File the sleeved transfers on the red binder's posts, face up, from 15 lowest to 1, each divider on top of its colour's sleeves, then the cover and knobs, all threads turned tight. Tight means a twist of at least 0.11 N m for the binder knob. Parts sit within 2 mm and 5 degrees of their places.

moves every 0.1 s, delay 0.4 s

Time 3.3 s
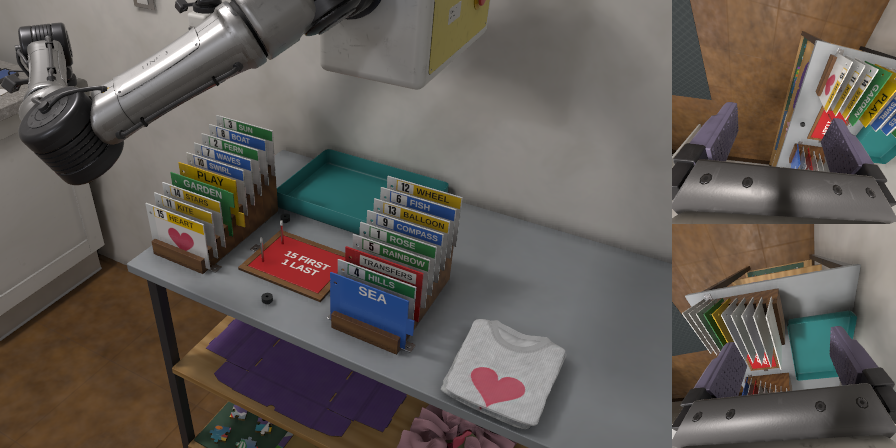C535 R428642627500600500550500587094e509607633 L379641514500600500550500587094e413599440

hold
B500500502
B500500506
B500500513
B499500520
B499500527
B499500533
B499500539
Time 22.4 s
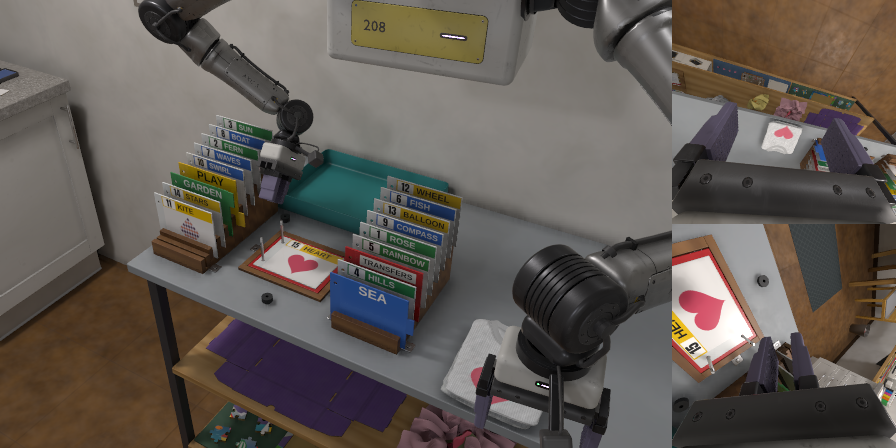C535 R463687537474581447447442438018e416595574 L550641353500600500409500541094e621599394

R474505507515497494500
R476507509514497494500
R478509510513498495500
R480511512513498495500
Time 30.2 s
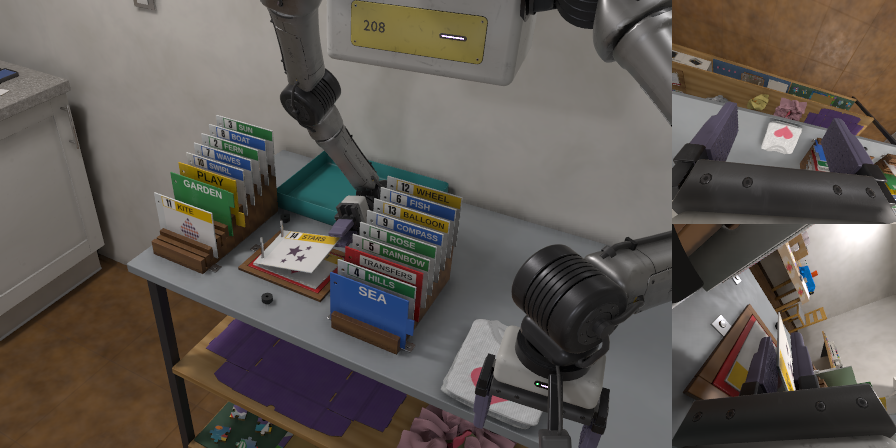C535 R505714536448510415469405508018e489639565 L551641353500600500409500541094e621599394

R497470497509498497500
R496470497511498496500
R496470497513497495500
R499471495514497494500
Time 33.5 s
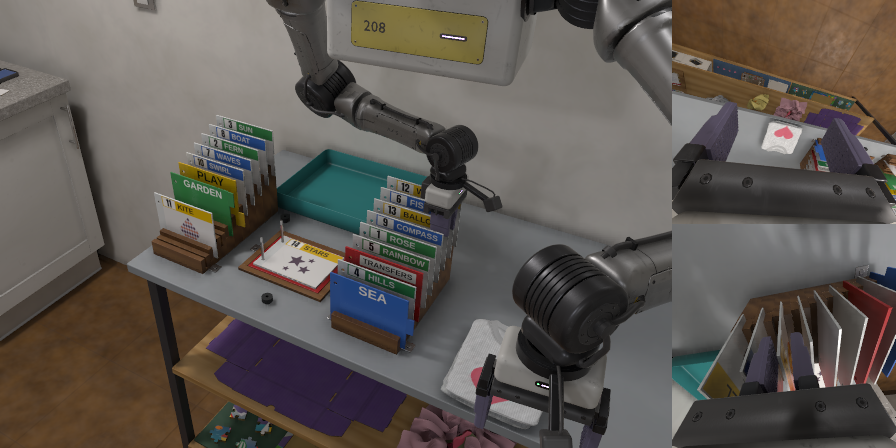C535 R554689511499600500448500414018e496636568 L550641353500600500409500541094e621599394

R500491499
R500473499
R497461503497500501500
R493459509493500504500
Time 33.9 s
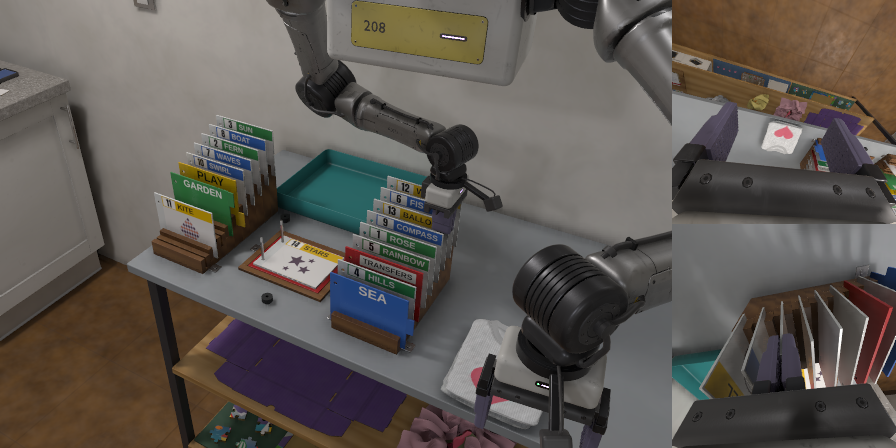C535 R555689512500600500448500414002e496636568 L550641353500600500409500541094e621599394

R488464516489500507500
R484468521485500509500
R480472524483500510500e473486521
R476477526483500510500e468486520
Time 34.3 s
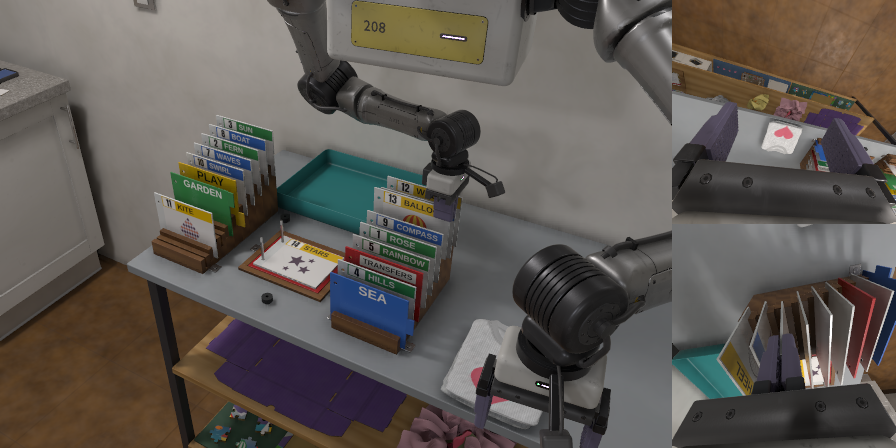C535 R554677512499600498448497414002e497633573 L551641353500600500409500541094e621599394

R473485526483500510500e465486518
R470491526483500510500e462485515
R467498524482500511500e461487510
R465505522483500511500e462489505
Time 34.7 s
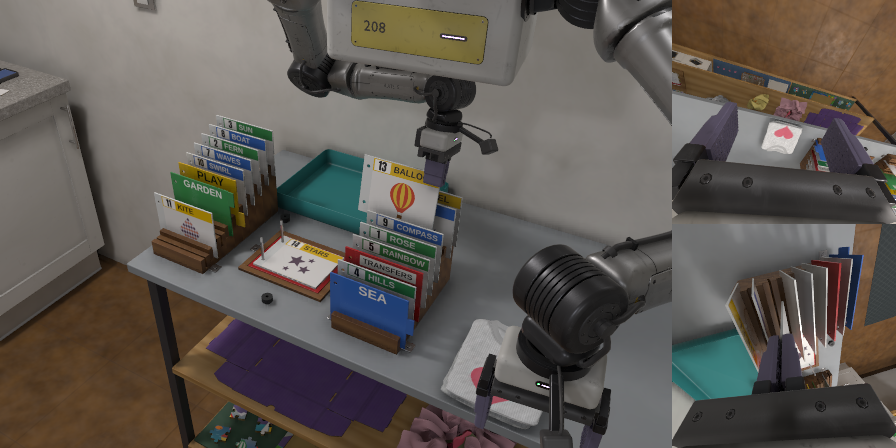C535 R547664521486596476450472418002e486628582 L550641353500600500409500541094e621599394

R465514519483500510500
R465521516483500510500
R466528514483500510500
R468533512483501510500
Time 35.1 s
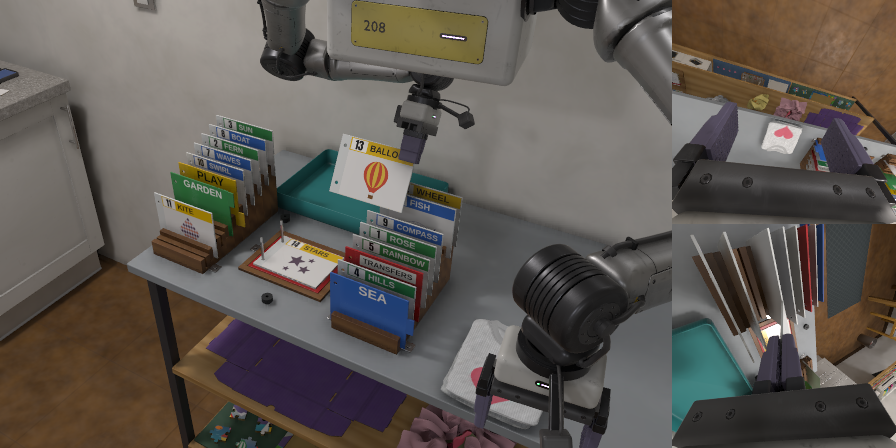C535 R534661532472584453457445428002e470622587 L550641353500600500409500541094e621599394

R470538509483501510500
R473543506483500510500
R476545503484500510500e509518483
R478546500484500510500e517521482
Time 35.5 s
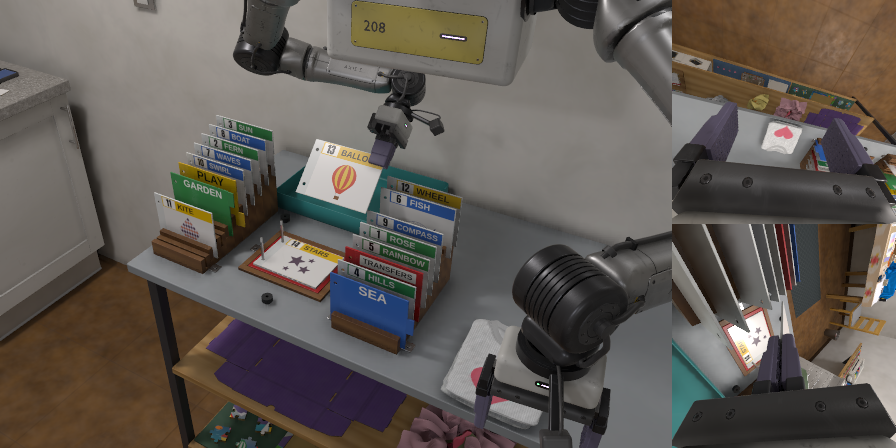C535 R519671540461564434467423445002e459621585 L550641353500600500409500541094e621599394

R481545498483500510500e529519487
R484543498484501510500e540517489
R488539499486501509500e544518485
R491534498488500507500e543520478
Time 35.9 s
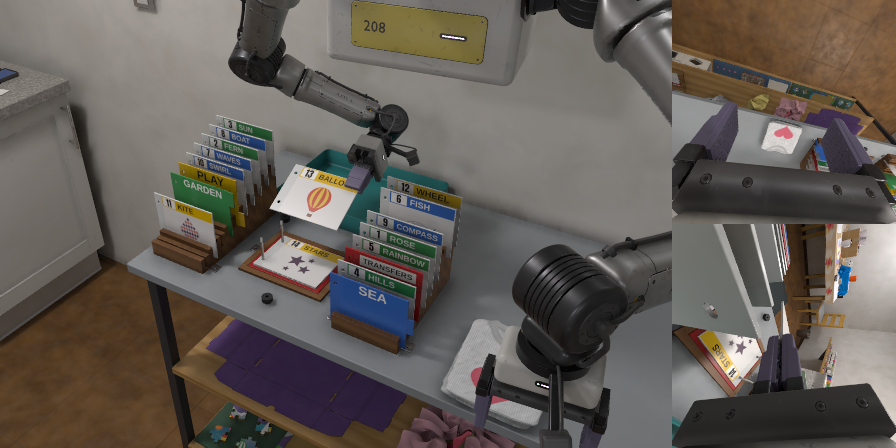C535 R508689542453539421480408467002e463628579 L550641353500600500409500541094e621599394

R494525498492500505500e535516477
R497516499
R498509501
hold
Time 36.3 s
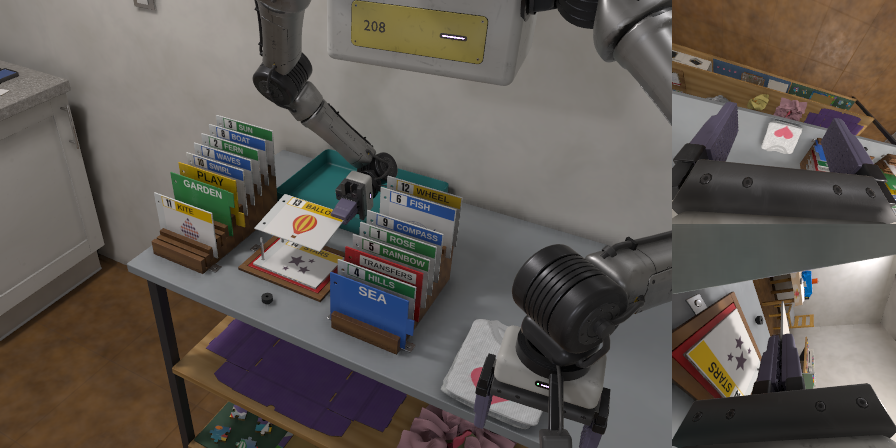C535 R502706541449512415493401490002e480636571 L550641353500600500409500541094e621599394

hold
hold
hold
R500501500499500497500
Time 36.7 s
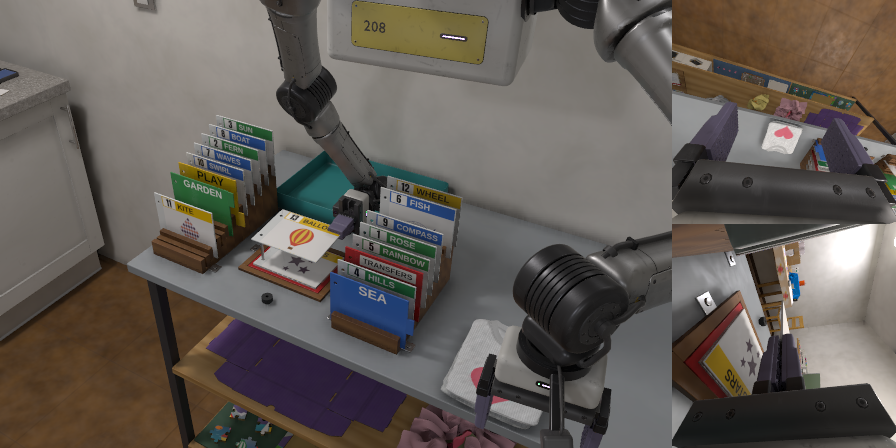C535 R500713541448507415496400495002e486638567 L550641353500600500409500541094e621599394

R500503499497501493500
R499504499495502489500
R498504499494502487500
R496505500495501487500
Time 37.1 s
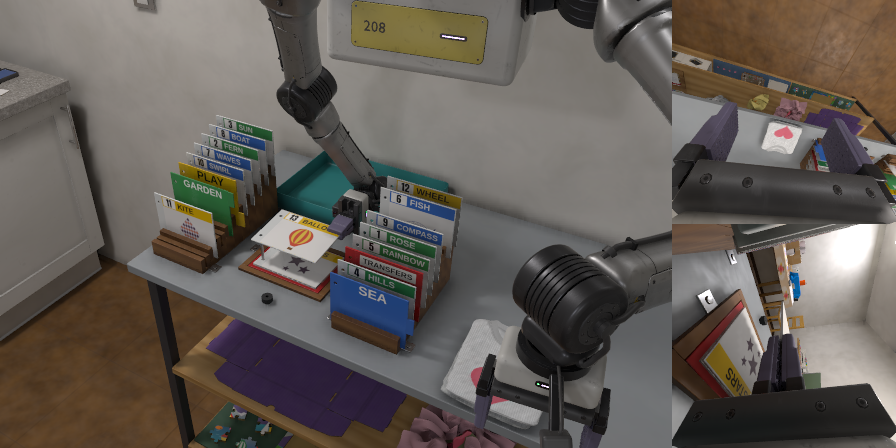C535 R500713541448507415495400495002e486638567 L550641353500600500409500541094e621599394

R496505500495501488500
R497503500496501492500
R499502500498500495500
hold
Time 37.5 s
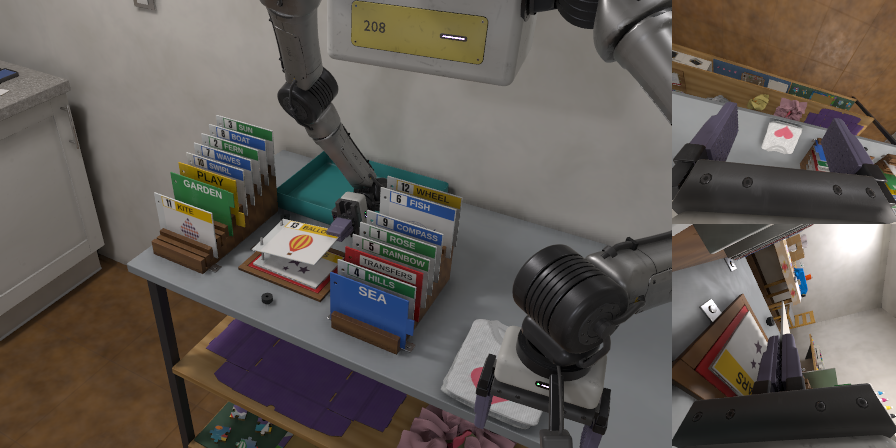C535 R500715540448509415478403503002e486639566 L550641353500600500409500541094e621599394

hold
hold
hold
hold
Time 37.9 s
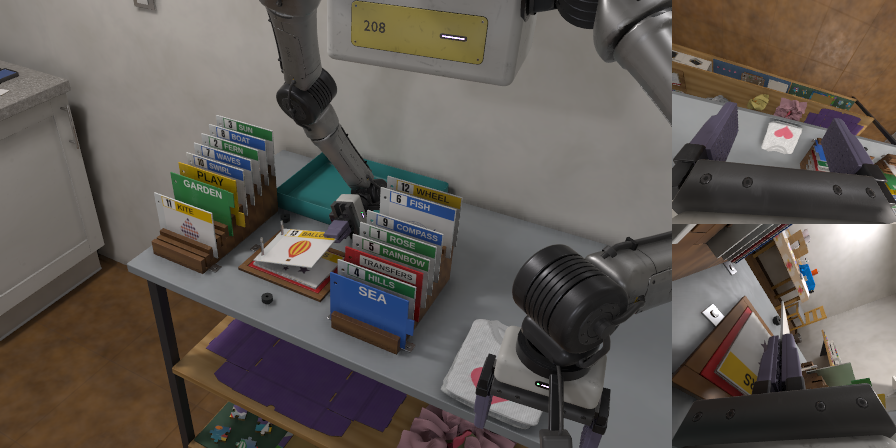C535 R499716540448511415470405507002e486639566 L550641353500600500409500541094e621599394

hold
R501500500
hold
hold
R500500500500500500516
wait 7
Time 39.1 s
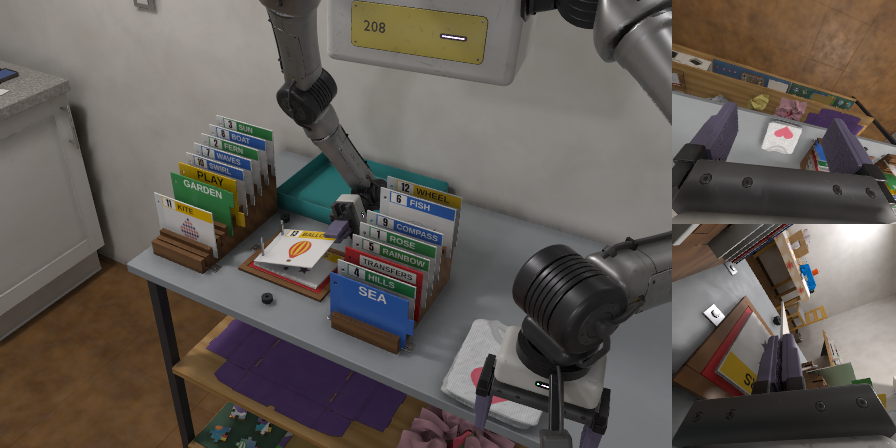C535 R499716541448511415470405507012e486639566 L550641353500600500409500541094e621599394

R507500496
R520500489
R524494486
R515483491
R503473501502500499500
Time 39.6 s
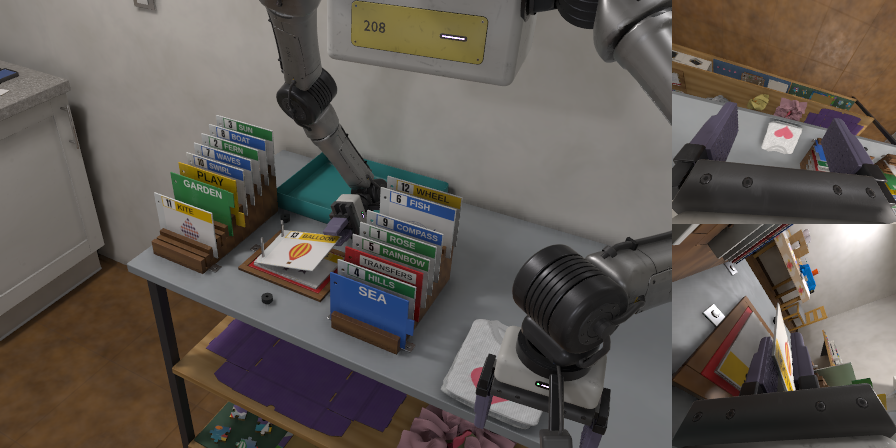C535 R500716540448511415470405507018e487639565 L550641353500600500409500541094e621599394

R500467506507499497500
R503464508511497495500
R505461509514497494500
R507460510516497494500
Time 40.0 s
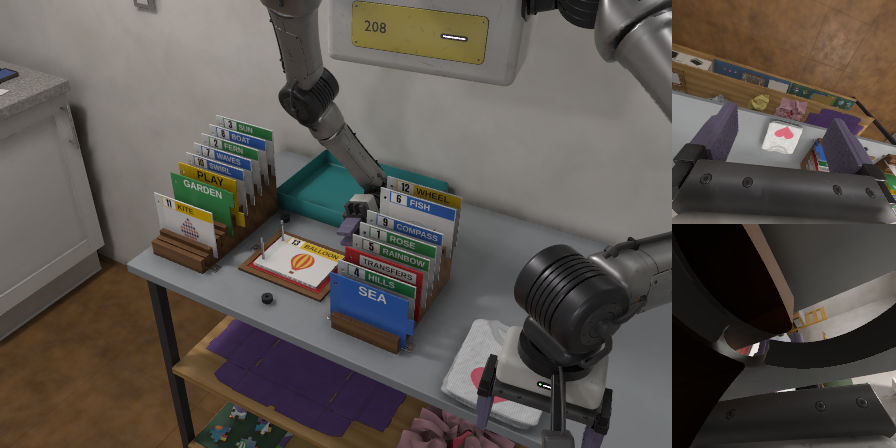C535 R506709536448512415469405506018e483637569 L550641353500600500409500541094e621599394

R510461509518496493500
R513462507518496493500
R517464504518496493500
R523467501518496493500e492485511
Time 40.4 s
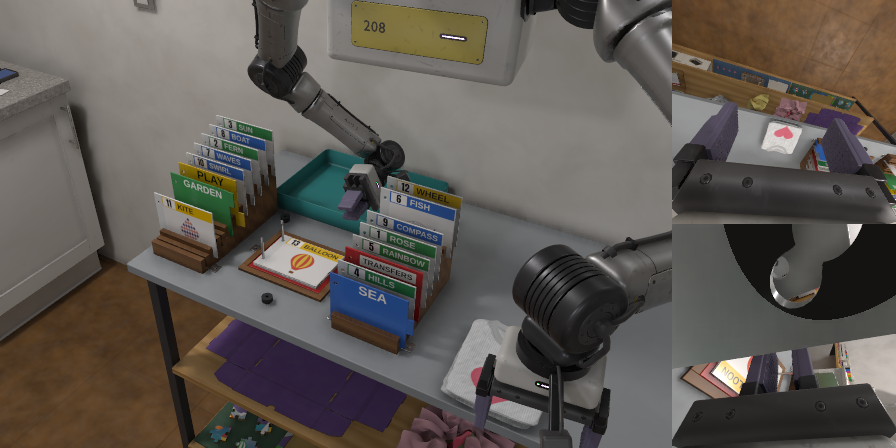C535 R508693540453533418461409486018e467626582 L550641353500600500409500541094e621599394

R527471497517497493500
R531476494517497493500
R535481493518497492500
R538487491518496492500
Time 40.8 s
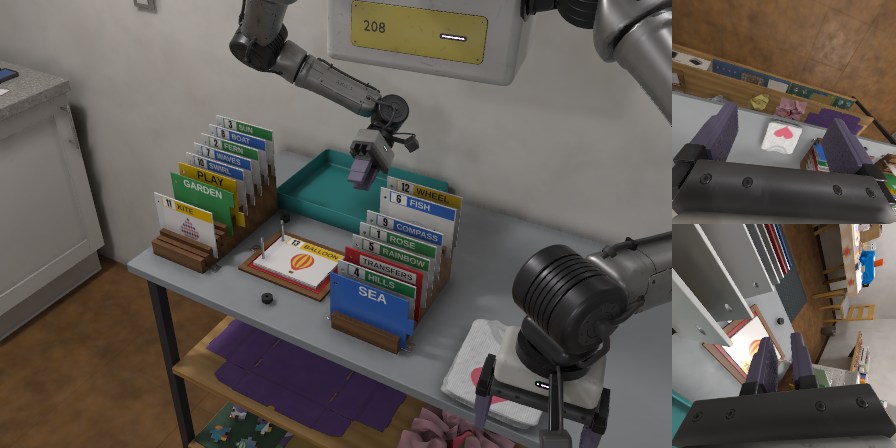C535 R515678542462559429453421460018e460617589 L550641353500600500409500541094e621599394

R540492488518496493500
R540497487518497493500e536511497
R540501487518497493500
R539506486518496493500
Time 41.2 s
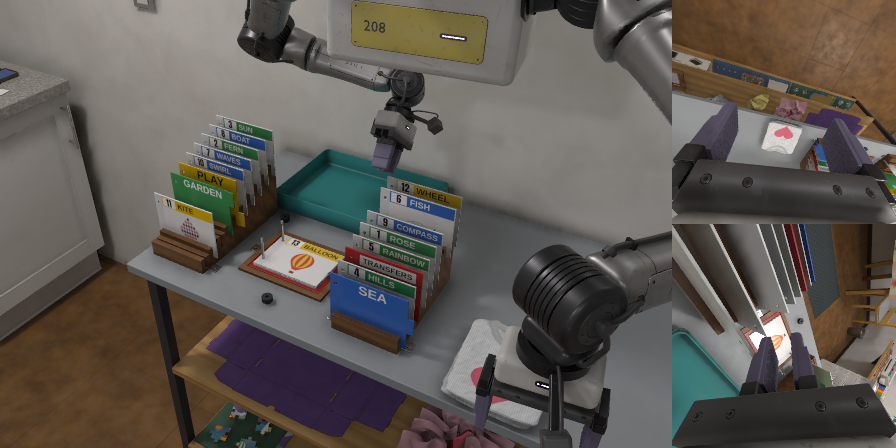C535 R530669539473579446447441439018e467615592 L550641353500600500409500541094e621599394

R537511486518497492500
R533516485518497492500
R529521485517497493500
R524523487515497494500
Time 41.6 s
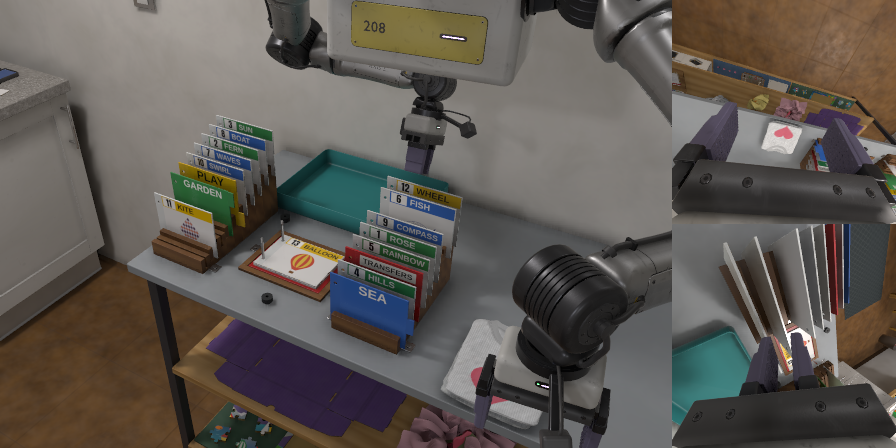C535 R547670533485593468446465424018e484620590 L550641353500600500409500541094e621599394

R519524489513498495500
R512519492510498496500
R505509496
hold
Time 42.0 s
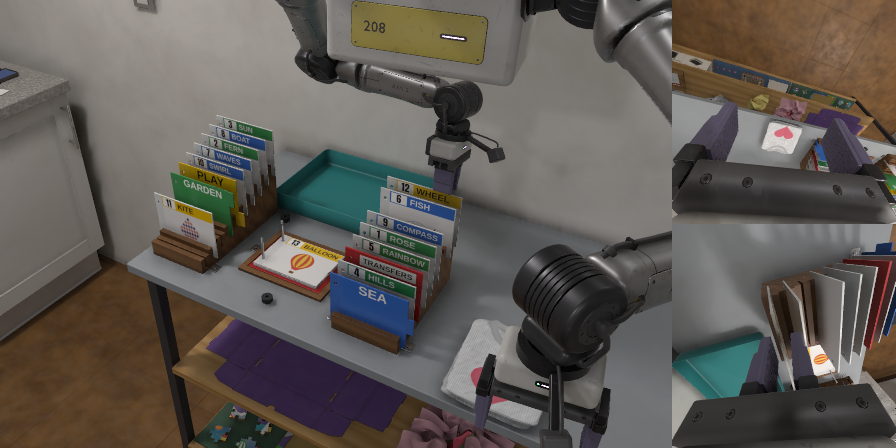C535 R559678526496600491447490416018e498626582 L550641353500600500409500541094e621599394

hold
R500500500
R500500500500500500482
hold
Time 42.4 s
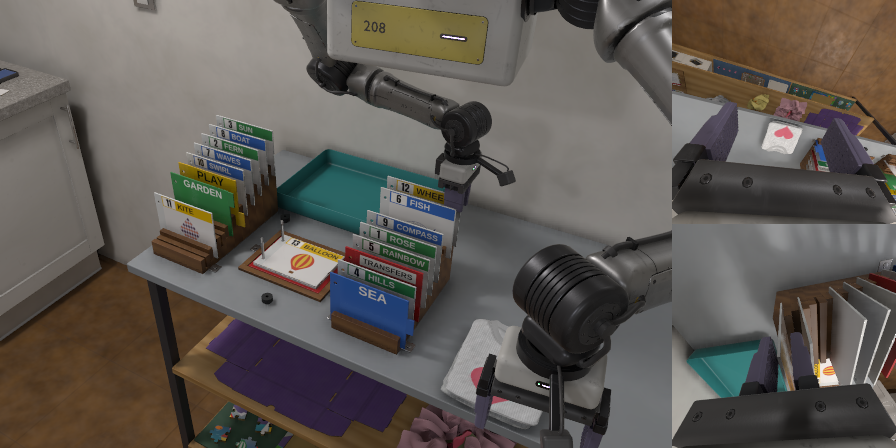C535 R562683524500600500448500414018e502628578 L550641353500600500409500541094e621599394

hold
hold
hold
hold
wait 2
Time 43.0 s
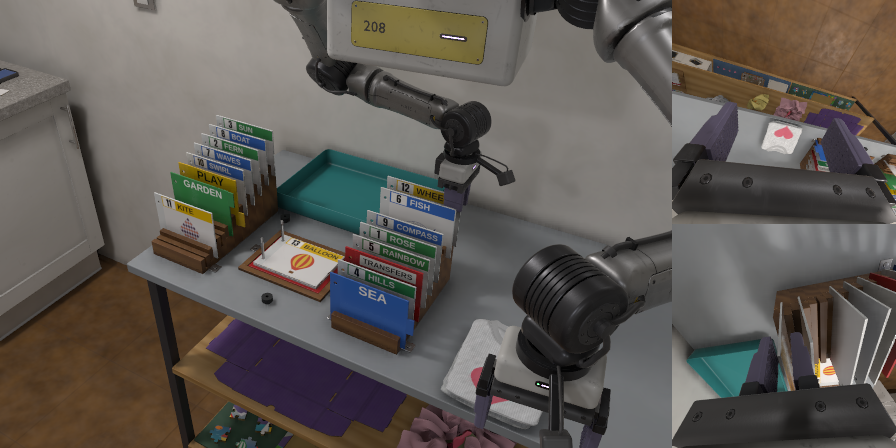C535 R562683524500600500448500414017e502628578 L550641353500600500409500541094e621599394

R500490499
R500473499e502495505
R498460503497500502500e500491510
R495457510493500504500
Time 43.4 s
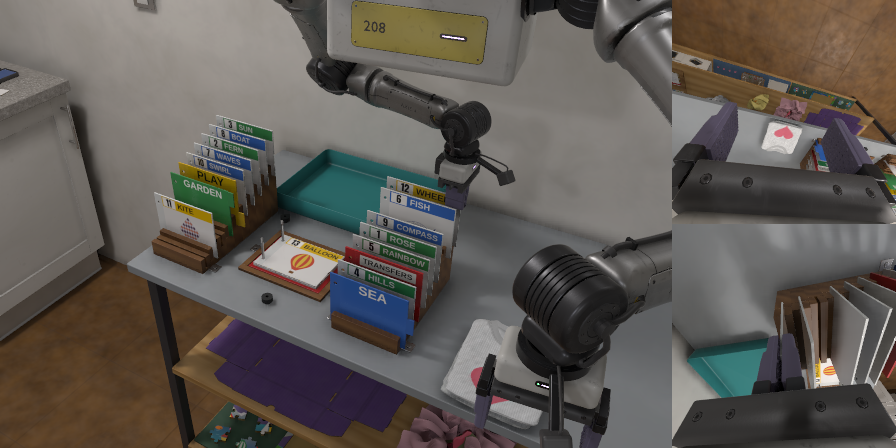C535 R563683524500600500448500414002e502628578 L550641353500600500409500541094e621599394

R491459516489500507500
R487462520486500509500
R482468521484500510500
R476476520483500510500
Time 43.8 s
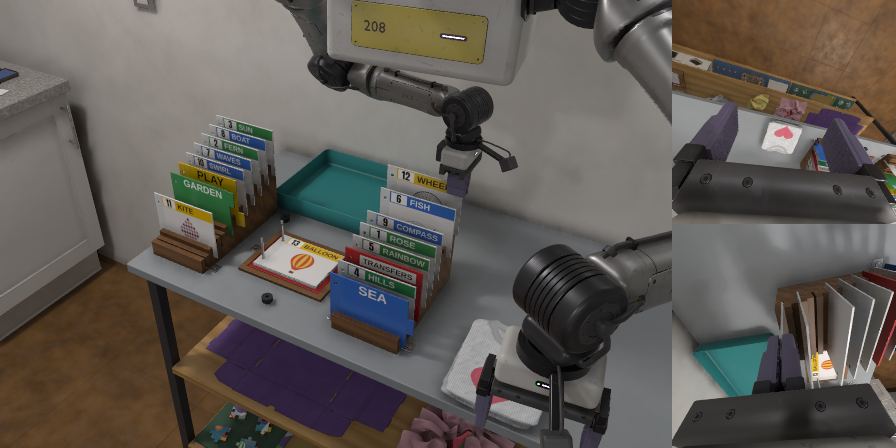C535 R562671525498600497448497414002e502624582 L550641353500600500409500541094e621599394

R471486517483500510500
R467495514483500510500
R464505510482500510500e461501500
R461514506482500510500e460505495
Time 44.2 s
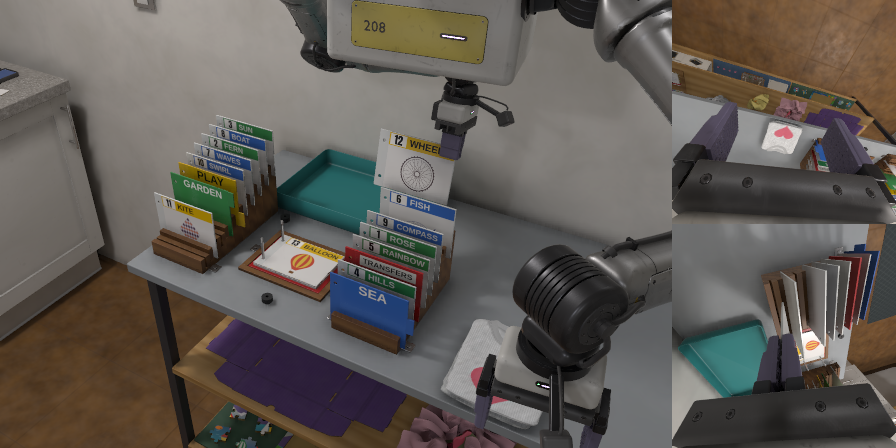C535 R556656533486596477450473418002e493618591 L550641353500600500409500541094e621599394

R459522503483500511500e462505492
R459528502484500511500e465505490
R460534501483500510500
R461539500483500510500
